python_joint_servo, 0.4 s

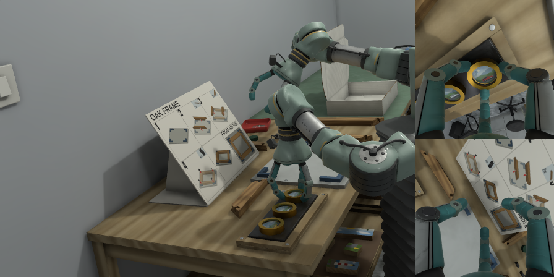R joints 106 51 -80 131 -148 113 -52, 511 -215 208, 69 0 -72, 4 -100 4, 66, tips 0 -41 147, 35 20 147, -35 20 147. L joints 74 13 -61 92 138 -153 -173, 506 42 28, 0 1 -100, -63 -77 -1, 52, tips 0 34 146, 31 -16 146, -29 -17 146. Torso joints 250. Base. Camera 801 1250 571, -7 -96 -29, -98 11 -14
right.servo_j([1.855, 0.884, -1.388, 2.286, -2.584, 1.980, -0.911])
right.gripper.move(0.066)
right.move_thumb(0.000, -0.041, 0.147)
right.move_index(0.035, 0.020, 0.147)
right.move_middle(-0.035, 0.020, 0.147)
left.servo_j([1.296, 0.233, -1.072, 1.612, 2.409, -2.672, -3.026])
left.gripper.move(0.052)
left.move_thumb(0.000, 0.034, 0.146)
left.move_index(0.031, -0.016, 0.146)
left.move_middle(-0.029, -0.017, 0.146)
torso.move(0.250)
base.move(0.000, 0.000, 0.000)

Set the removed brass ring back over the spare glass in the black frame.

right.gripper.move(0.065)
right.move_thumb(0.000, -0.040, 0.147)
right.move_index(0.036, 0.021, 0.147)
right.move_middle(-0.036, 0.020, 0.147)
left.servo_j([1.293, 0.230, -1.067, 1.607, 2.414, -2.684, -3.020])
left.gripper.move(0.053)
left.move_thumb(0.000, 0.036, 0.146)
left.move_index(0.032, -0.017, 0.146)
left.move_middle(-0.030, -0.017, 0.146)
